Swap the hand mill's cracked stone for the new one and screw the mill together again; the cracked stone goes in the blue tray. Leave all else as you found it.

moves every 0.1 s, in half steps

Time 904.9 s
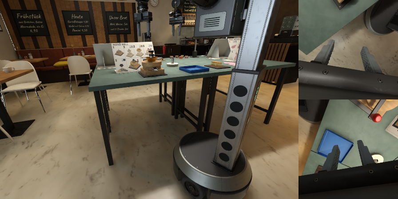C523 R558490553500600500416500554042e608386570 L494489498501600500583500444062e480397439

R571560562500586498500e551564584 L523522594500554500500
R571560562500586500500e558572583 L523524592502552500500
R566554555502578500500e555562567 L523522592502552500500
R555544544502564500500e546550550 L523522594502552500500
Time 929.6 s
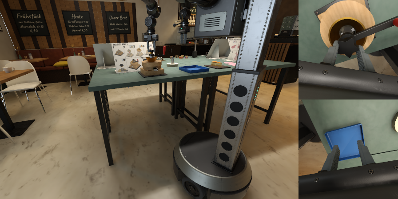C523 R575504567500600500470500595042e624404591 L505518547500600499598500479041e498429489

L495498510502368500500e498504500
L493498509502368500500e500494498
L491498507502368500500e498498498
L492498505502368500500e496502498
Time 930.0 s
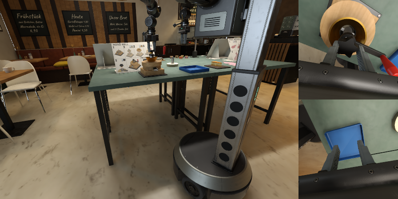C523 R575504568500600500470500595042e624404591 L506518548501600500579500561041e498429490

L490498505502368500500e498502500
L490498503502368502500e498498498
L490498501500368502500e498500498
L490498499500368502500e498498498
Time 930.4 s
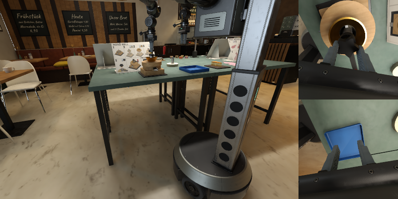C523 R575504568500600500470500595042e624404591 L506518549501600500504500600041e498430490

L490498497500368502500e498498498
L490498495500368500500e498496498
L493498493500368500500e496496496
L495498492500368500500e498496498
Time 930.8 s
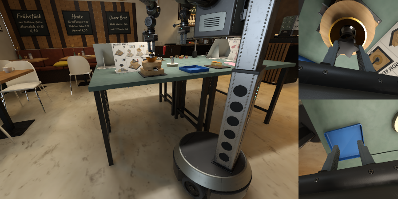C523 R575504568500600500470500595042e624404591 L505518549500600501426500568041e498429490

L497498492498368500500e498500498
L499498490498368500500e498504500
L501498490498368500500e498500498
L503498492498368500500e496506498
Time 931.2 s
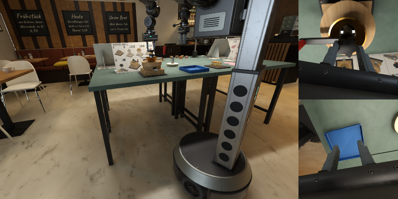C523 R574504568500600500470500595042e623404591 L504518549500600501401500487041e498429489

L505498492498376498500e494514500
L507498493500418498500
L506498494500462498500
hold
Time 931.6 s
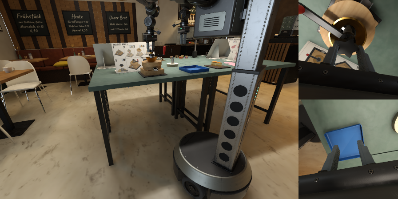C523 R574504568500600500470500595042e623404591 L504517548499600501424500435041e497431489

hold
hold
L508498497498498498516
hold
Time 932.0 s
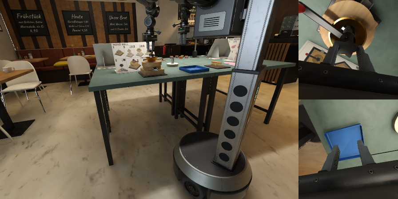C523 R574504568500600500470500595042e623404591 L504517548499600500425500434041e497431489

hold
hold
hold
hold
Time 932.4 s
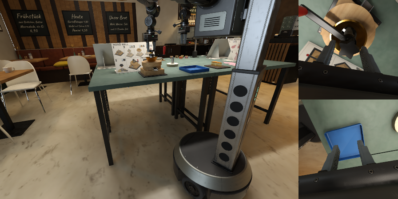C523 R575504568500600500470500595042e623404591 L505517548500600500425500434057e497431490

L498502500500524500500
L500500500500568500500
L500498500502606500500
L500498498502620500500e510466499
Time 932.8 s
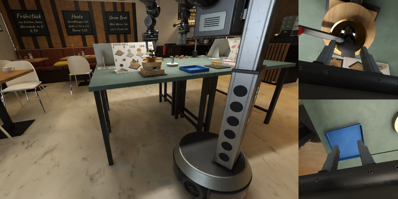C523 R575504568500600500470500595042e623404591 L505517548500600500403500478057e498430490

L500500498500622500500
L500500498500622502500
L500500500500622500500
L500500500500622500500
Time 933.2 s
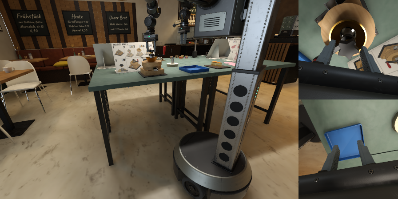C523 R575504568500600500470500595042e623404591 L505517548500600500418500557057e501424490

L500498500500622500500
L500498500502622500500e508486501
L500498500502622500500e500498500
L500500500500622500500e498504500
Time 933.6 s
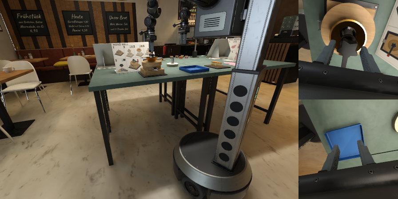C523 R575504568500600500470500595042e624404591 L505517548501600500487500599057e502421490

L500500500500622502500e500500500
L500502500500622502500e500502500
L500500500500622500500e498500498
L500500500500622500500e500500500
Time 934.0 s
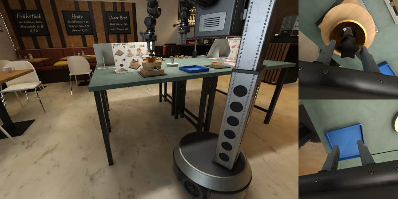C523 R575504568500600500470500595042e623404591 L505517548500600500564500577057e502421490

L500500498500598500460
L500500498500554500460
L500498500500518500460
L500498500500502500490
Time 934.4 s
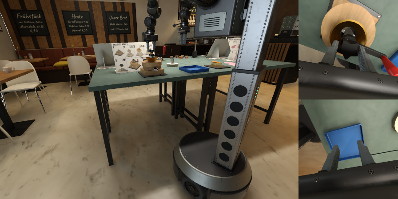C523 R575504568500600500470500595042e623404591 L505518548500600500587500550045e503420490

L500498500500476500490
L500498500500434500490
L500498500500398500500
L500498500500384500500
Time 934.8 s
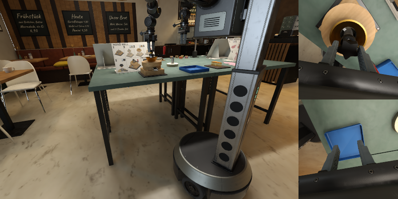C523 R575504568500600500470500595042e623404591 L505518548500600500554500584045e501423490

L500498500500384500500
L500498500500384500500
L500498500500384500500
L500498500500384500500e494510498
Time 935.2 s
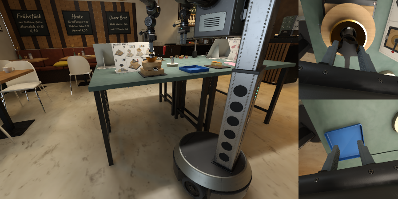C523 R575504568500600500470500595042e623404591 L505517548500600500478500598045e498429489

L498498500500384500500e498500498
L498498500500384500500e500500500
L498498500500384500500e500500500
L498498500500384500500e502496500
